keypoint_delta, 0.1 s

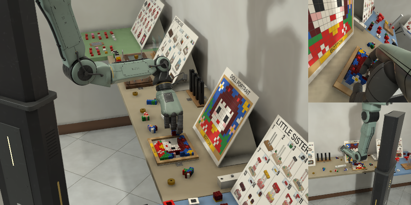R 43 895 1630, 2 100 -1, 21 -1 -98, 14, tips 23 33 129, 24 78 130, 8 54 76, -14 51 68. Base. Camera 940, -2 43 90, 100 5 0

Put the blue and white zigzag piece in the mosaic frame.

R500502500503500485497500512t500506497i501494498m500500500r500499500 B500500500
